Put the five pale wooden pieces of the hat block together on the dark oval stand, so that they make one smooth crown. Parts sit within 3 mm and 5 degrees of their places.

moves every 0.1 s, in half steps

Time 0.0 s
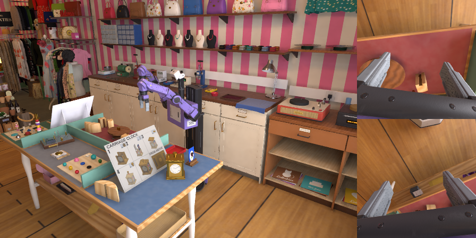C520 R410655883500600500555500417094e430642953 L424667778500600500555500417094e490652811

hold
R500498500 L500498500
R500492500e500492500 L500492500e500492500
R500482500e500482500 L500482500e500482500
R500472500e500472500 L500472500e502468500
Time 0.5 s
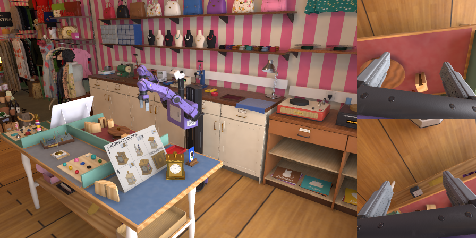C520 R410654883500600500555500417094e431641953 L424666778500600500555500417094e490651811

R502462500e498462500 L500462500e500460500
R500452500e500452500 L500452500e500454500
R500442500e504444498 L500442500e494452499
R500434500e510438495 L500434500e486460497
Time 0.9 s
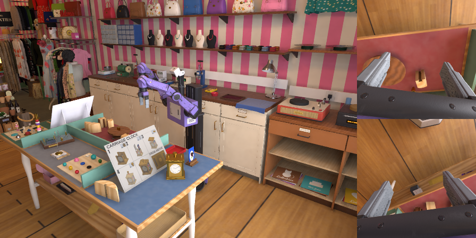C520 R410648883500600500555500417094e431633953 L424660778500600500555500417094e490644811

R502434500e508440495 L500434500e484460498
R502436500e506440495 L500436500e488458497
R500442500e502444500 L500442500e494450499
R498444502e502444500 L500442500e498448500
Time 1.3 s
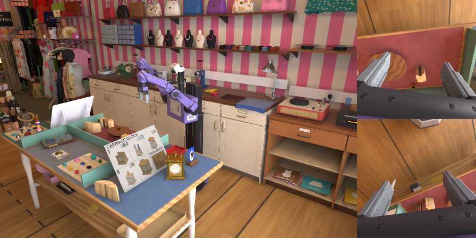C520 R410638883500600500555500417094e432624952 L424649778500600500555500416094e488638811

R498444502e500444500 L500442500e498446500
R500442500e500444500 L500442500e498444500
R500444500e498444500 L500444500e502440500
R500444500e500444500 L500444500e502442500
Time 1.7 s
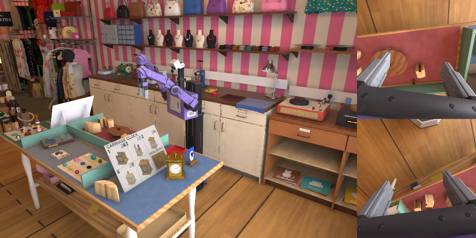C520 R410628883500600500555500417094e432614952 L424640778500600500555500416094e488628811

R500446500e498446500 L500444500e502442500
R500442500e500444500 L500442500e498446500
R500444500e498444500 L500444500e500442500
R500442500e502442500 L500442500e498444500
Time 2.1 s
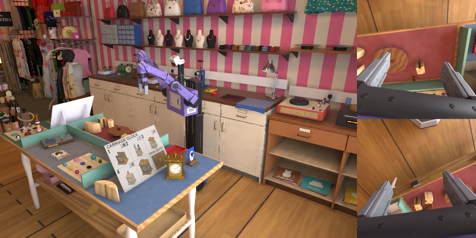C520 R410618883500600500555500417094e432605952 L425630778500600500555500416094e488619811

R500444500e500444500 L500444500e502442500
R502442500e502444500 L500442500e500444500
R502444500e498444500 L500446500e502442500
R500444500e500444500 L500444500e500444500
